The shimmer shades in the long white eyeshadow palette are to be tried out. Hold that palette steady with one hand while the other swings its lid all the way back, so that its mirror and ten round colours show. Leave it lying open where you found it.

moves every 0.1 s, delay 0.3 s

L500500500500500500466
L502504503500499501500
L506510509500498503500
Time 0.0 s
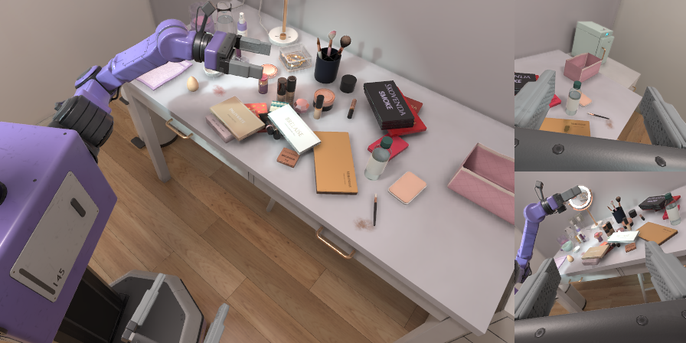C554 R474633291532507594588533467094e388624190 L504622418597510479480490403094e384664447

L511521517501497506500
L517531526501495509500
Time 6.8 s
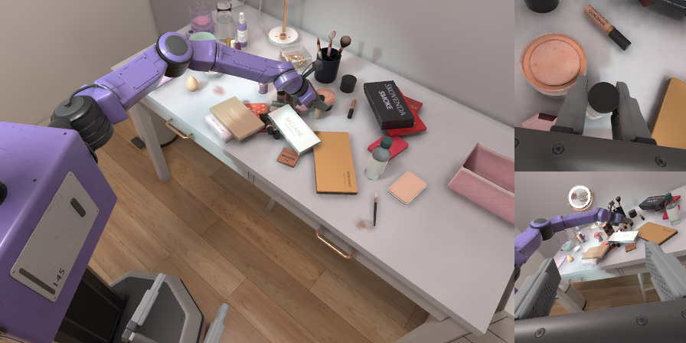C554 R474633291532507594588533467094e388624190 L557707473568571520528500404029e444636443

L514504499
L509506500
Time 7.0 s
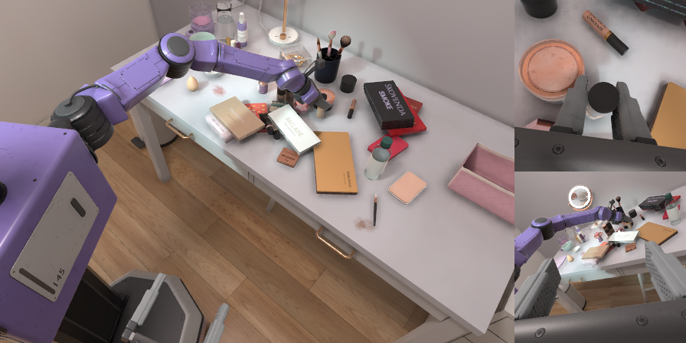C554 R474633291532507594588533467094e388624190 L559705473568571519528500404029e447636442

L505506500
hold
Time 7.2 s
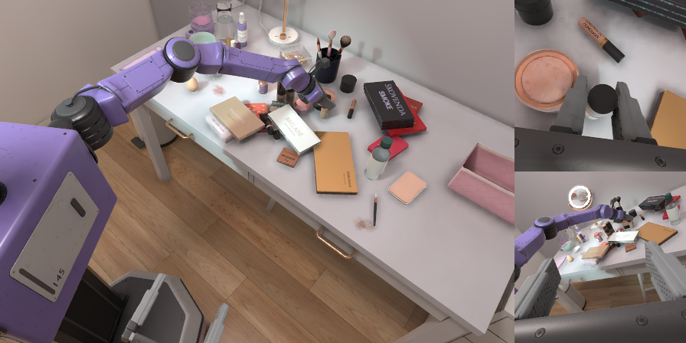C554 R474633291532507594588533467094e388624190 L563705473568571519528500404030e450638439

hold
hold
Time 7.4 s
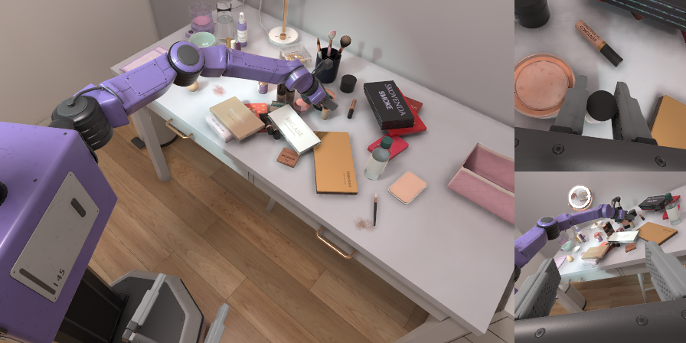C554 R474633291532507594588533467094e388624190 L565706473568571519528500404030e452639437

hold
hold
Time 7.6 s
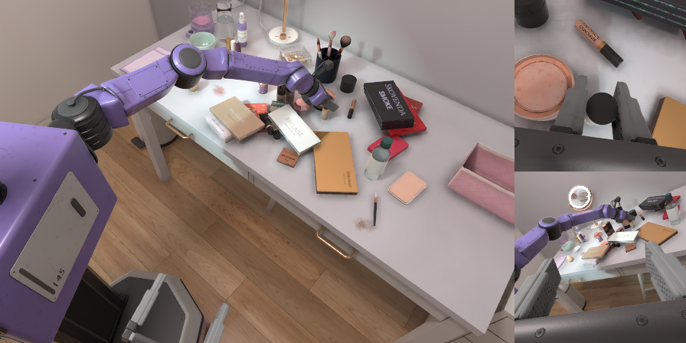C554 R474633291532507594588533467094e388624190 L565707473568571520528500404030e453640437

L500498500500500500494
L501496500
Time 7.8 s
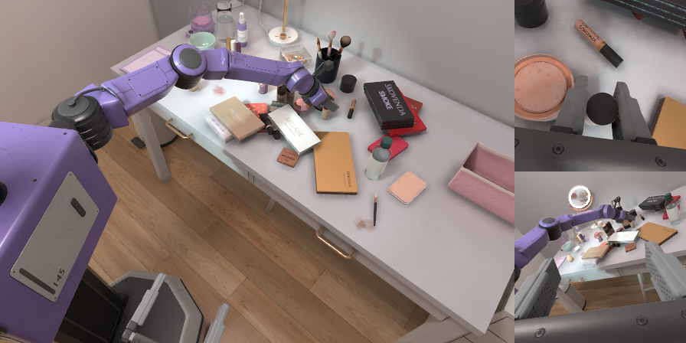C554 R474633291532507594588533467094e388624190 L565707473568571520528500404029e453640437

L502495501
L504496502
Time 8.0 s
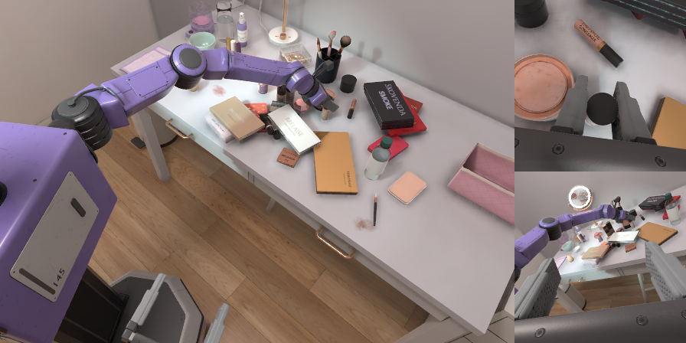C554 R474633291532507594588533467094e388624190 L565707473568571520528500404029e453640437

L505498503
L506500504
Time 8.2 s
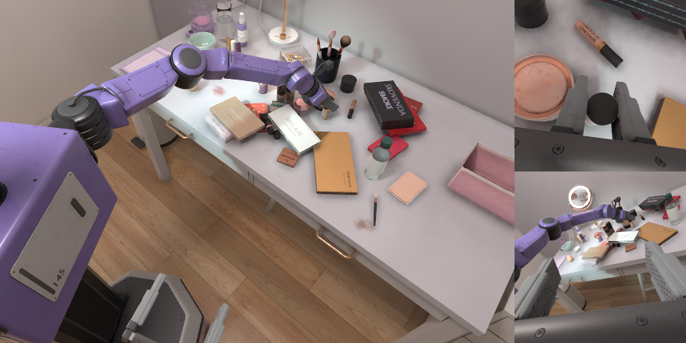C554 R474633291532507594588533467094e388624190 L565707473568571520528500404028e453640437

L504503503
L503504502
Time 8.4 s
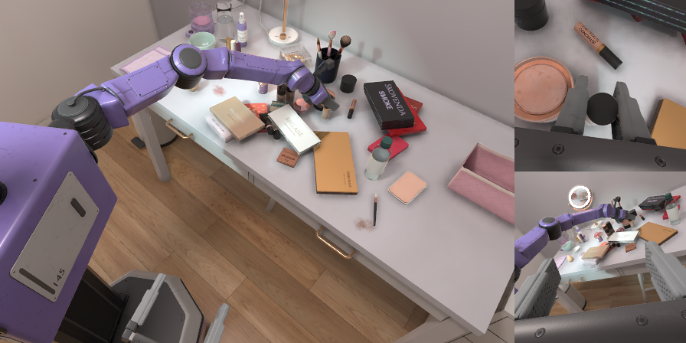C554 R474633291532507594588533467094e388624190 L566706473568571519528500404028e454640436

L501504501
hold
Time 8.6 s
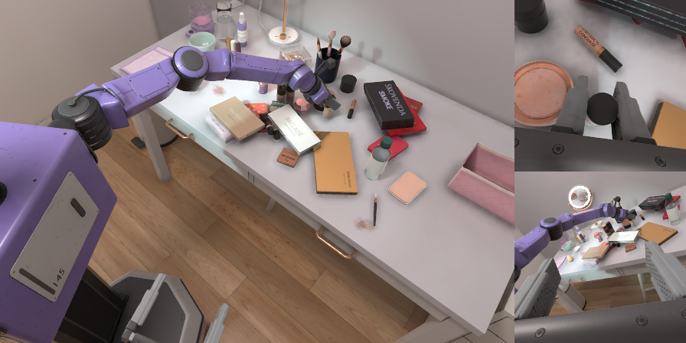C554 R474633291532507594588533467094e388624190 L567706474568571520528500404028e455641435

hold
hold
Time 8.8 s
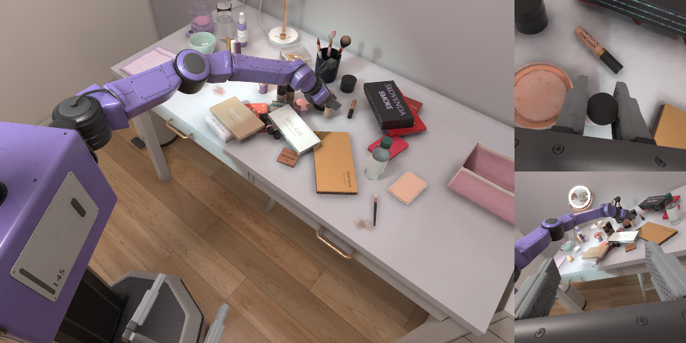C554 R474633291532507594588533467094e388624190 L568707474568571519528500404028e456642434

L500500500500500500522
hold
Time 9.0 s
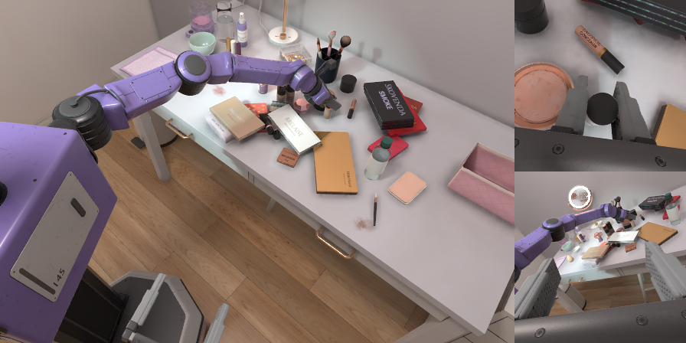C554 R474633291532507594588533467094e388624190 L568707474568571520528500404028e456643433

hold
hold
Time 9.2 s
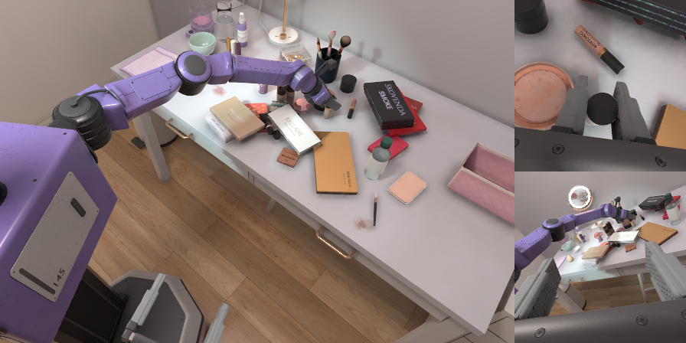C554 R474633291532507594588533467094e388624190 L568707474568571520528500404028e456643433

hold
hold
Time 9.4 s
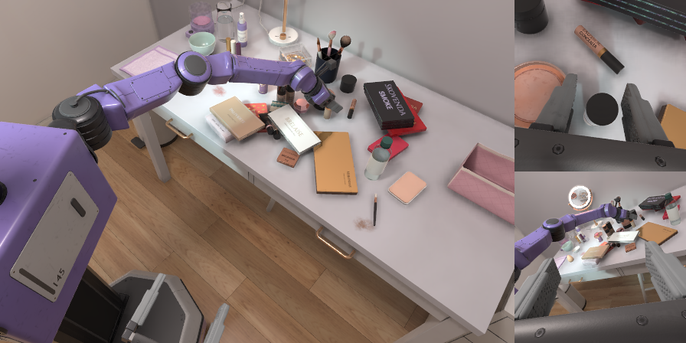C554 R474633291532507594588533467094e388624190 L568707474568571520528500404050e456643433

L499498500
L495493499
L489485497
L482477494500501500500
L476472492500502500540
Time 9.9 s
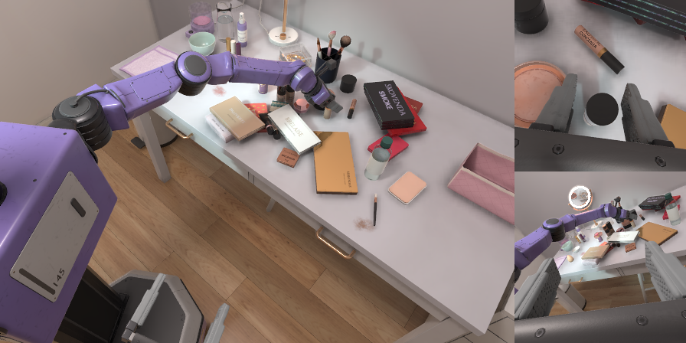C554 R474633291532507594588533467094e388624190 L568707474568571520528500404050e456643433

L473475488501508501540
L474480484501514502539
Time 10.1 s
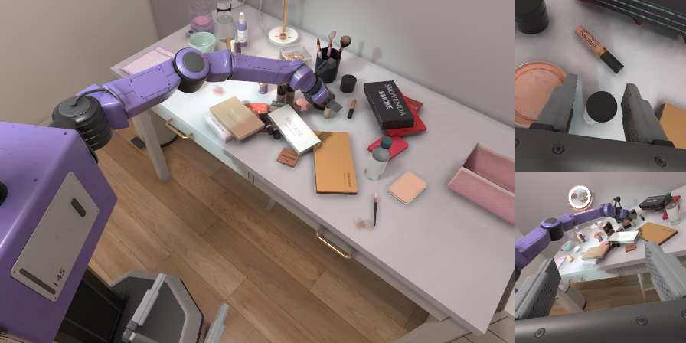C554 R474633291532507594588533467094e388624190 L567706474568571520528500404050e454641436

L476487482502520503500
L479492481502522504500
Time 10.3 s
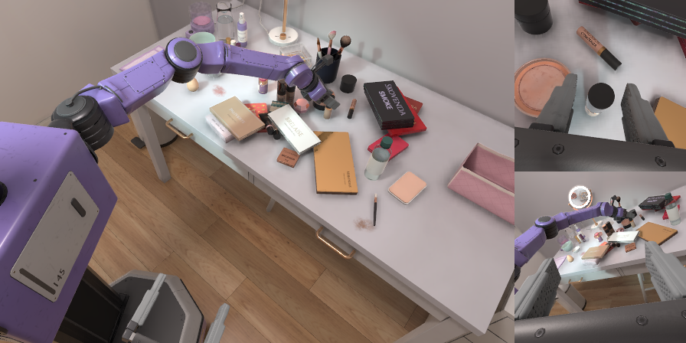C554 R474633291532507594588533467094e388624190 L563701473568571519527500404055e449636440

L480495481502524504500
L481496480502524504500
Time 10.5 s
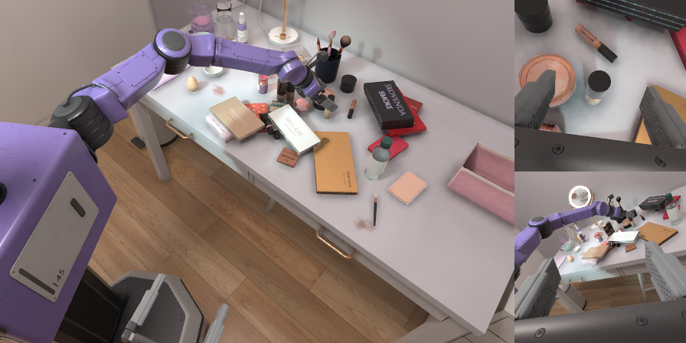C554 R474633291532507594588533467094e388624190 L559697471569571516522501402094e443633445

L481496480501524503500
L481496481501524503500
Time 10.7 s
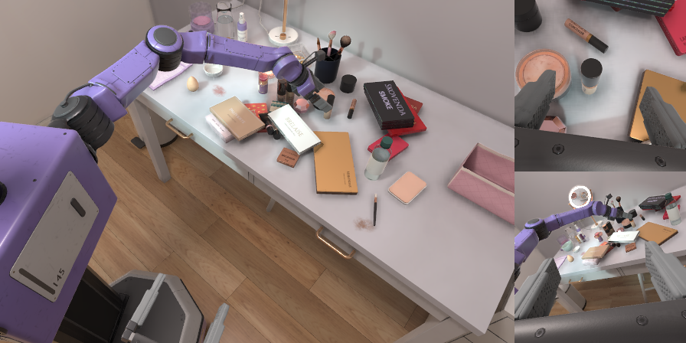C554 R474633291532507594588533467094e388624190 L555696468569572509510503401094e438634447

L481496481501524503500
L481497482502524503500
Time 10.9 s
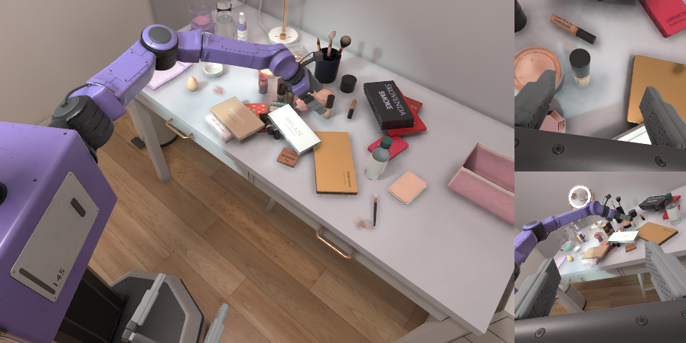C554 R474633291532507594588533467094e388624190 L552695465568574500496504400094e435634449

L481498482502524504500
L481498482502524504500
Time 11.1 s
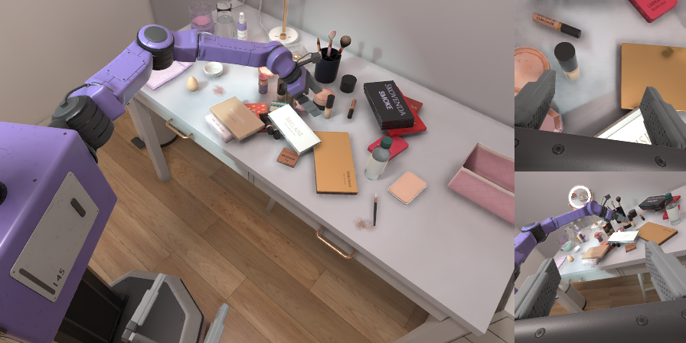C554 R474633291532507594588533467094e388624190 L549695461566575492483505402094e432635450

L481499482502524504500
L481501483502524503500
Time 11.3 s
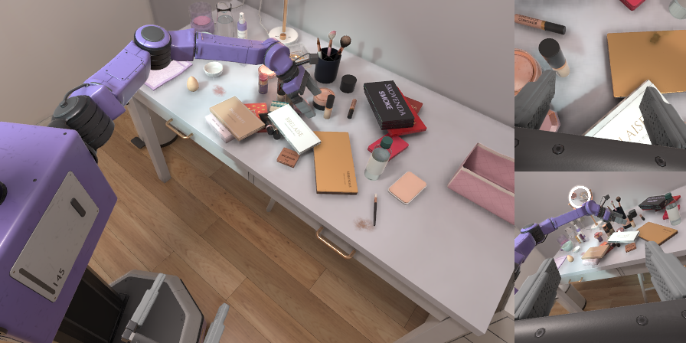C554 R474633291532507594588533467094e388624190 L546694458563576484469505405094e430635451

L482503484502524503500
L483506485502524503500
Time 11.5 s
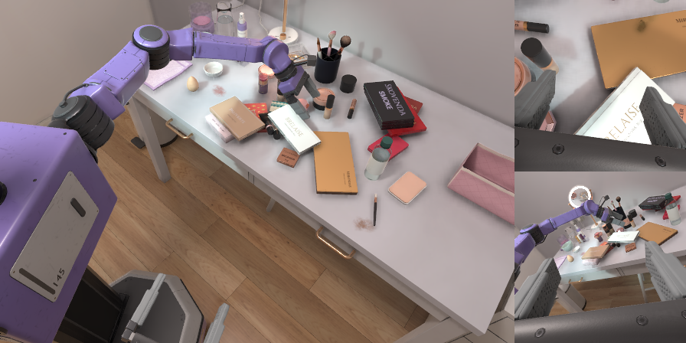C554 R474633291532507594588533467094e388624190 L542694455558578477457506410094e430636451

L486510486502524504500
L488514487502523504500
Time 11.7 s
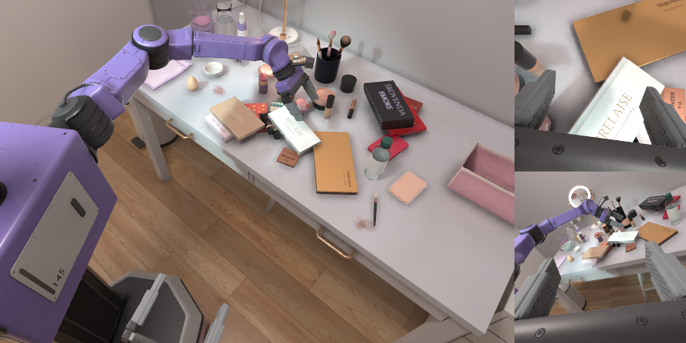C554 R474633291532507594588533467094e388624190 L539694452553579470445506417094e429636451

L491515489502521503500
L493514491502517503500
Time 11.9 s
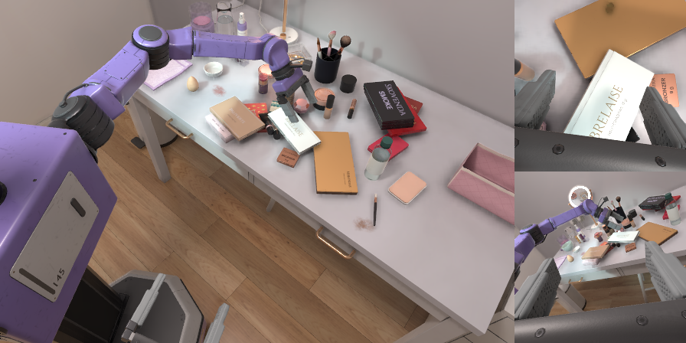C554 R474633291532507594588533467094e388624190 L536694450548580464434506425094e430635451

L495510495501511502500
hold
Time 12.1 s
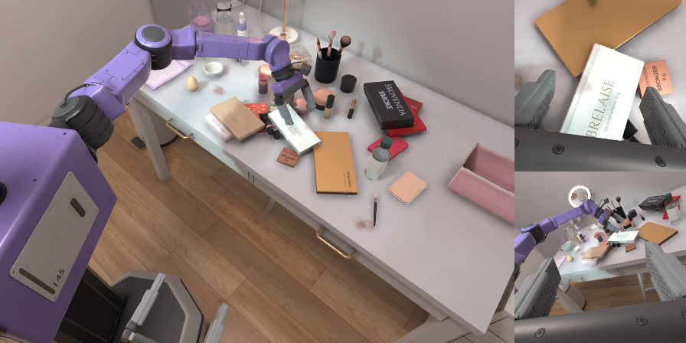C554 R474633291532507594588533467094e388624190 L534696448541582459424505435094e432635450

L499502499
hold
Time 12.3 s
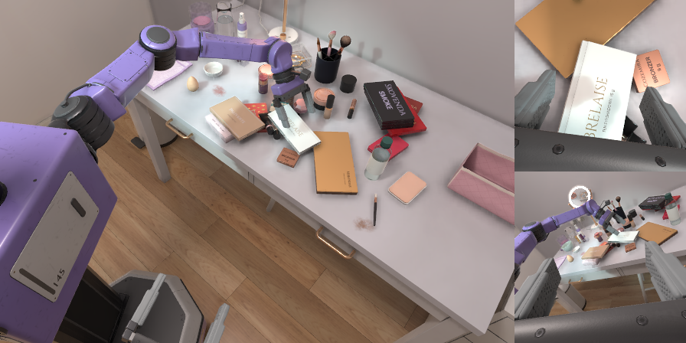C554 R474633291532507594588533467094e388624190 L533699446535583456418505444094e435635449

hold
L501507499
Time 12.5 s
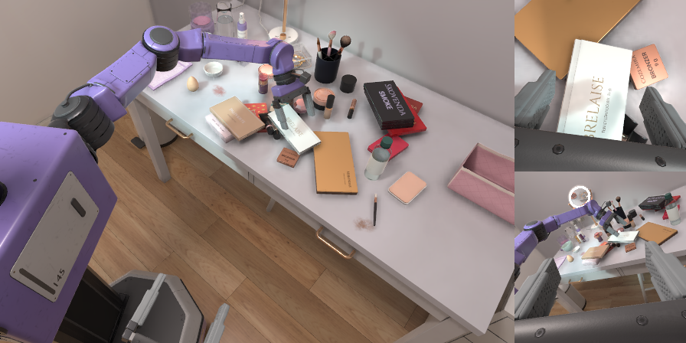C554 R474633291532507594588533467094e388624190 L532700446532583455415504447094e436635448

L502514498500500499500
L503522496
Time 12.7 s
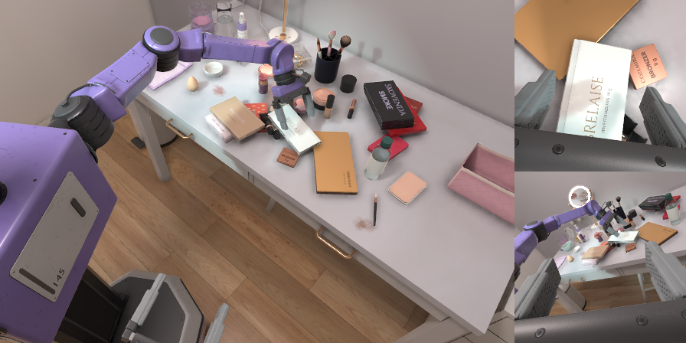C554 R474633291532507594588533467094e388624190 L532700445532583455415504448094e436635448

L503524496
L503522497
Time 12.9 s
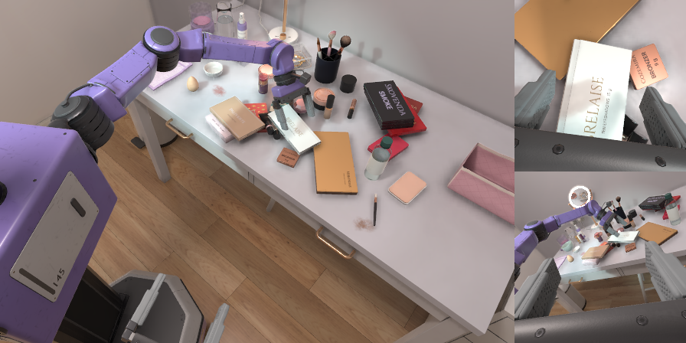C554 R474633291532507594588533467094e388624190 L533701445532583455415504448094e437635448

L502518499
L501514500
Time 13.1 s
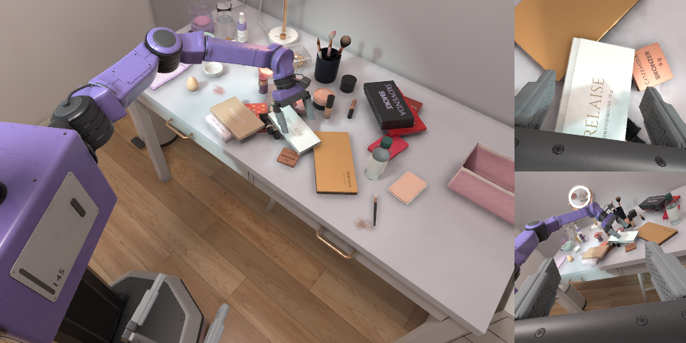C554 R474633291532507594588533467094e388624190 L533705445532583455415504448094e438635447

L500512501
L500508501
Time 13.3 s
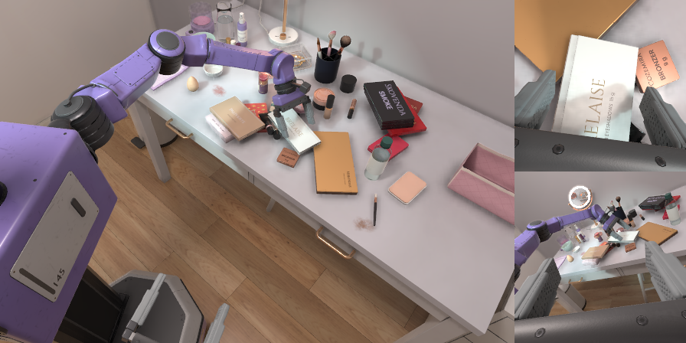C554 R474633291532507594588533467094e388624190 L534709444532583455415504448094e439636447

hold
L500501500
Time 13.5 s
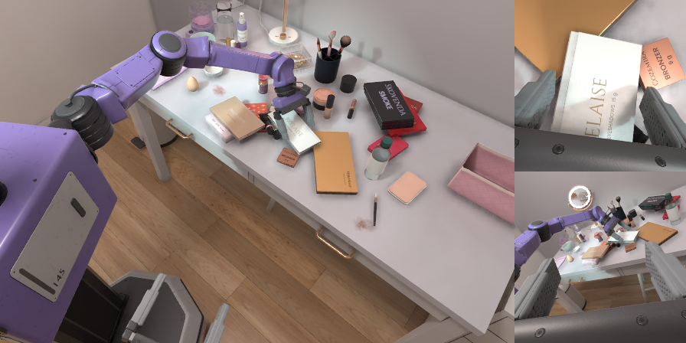C554 R474633291532507594588533467094e388624190 L534711444532583455415505448094e440637446

hold
L499500500501500500492
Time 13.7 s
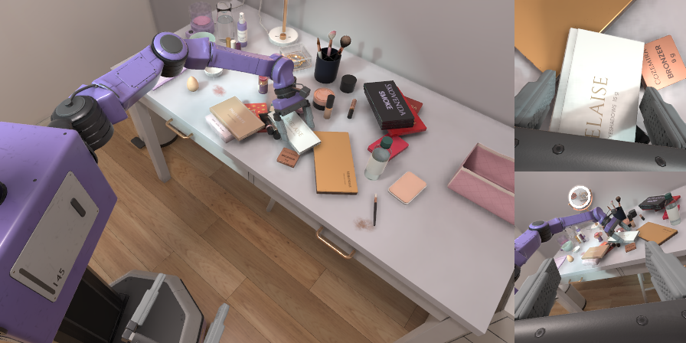C554 R474633291532507594588533467094e388624190 L534712444532583455415504448094e441638446

L500500500
L500500500500500500492
hold
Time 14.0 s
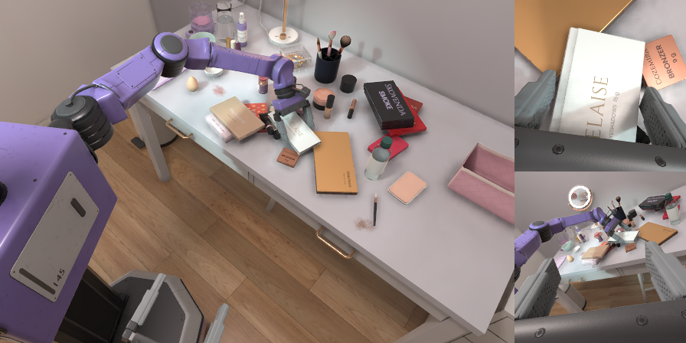C554 R474633291532507594588533467094e388624190 L534713444532583455415505448094e441638446

hold
hold
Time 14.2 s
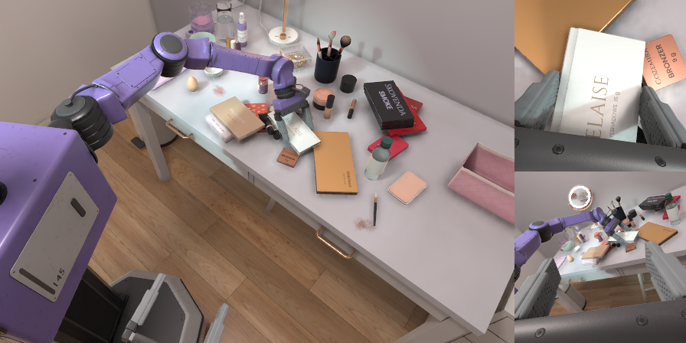C554 R474633291532507594588533467094e388624190 L534713444532583455415505448087e441638446

hold
hold
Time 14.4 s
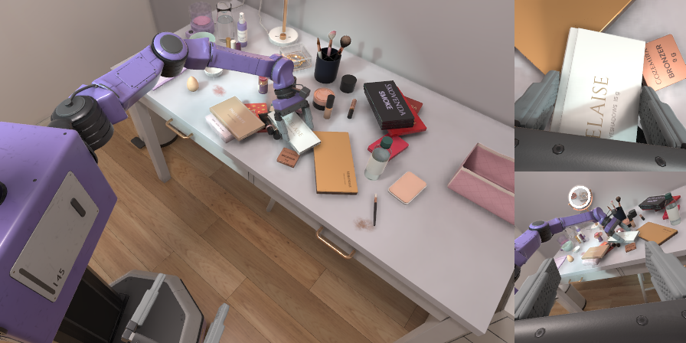C554 R474633291532507594588533467094e388624190 L534713444532583455415505448087e441638446

R502501502501500499500 L499491499
R505502504 L498482497
R508503506502499498500 L497471494
R511503507503499497500 L496465491499501500500
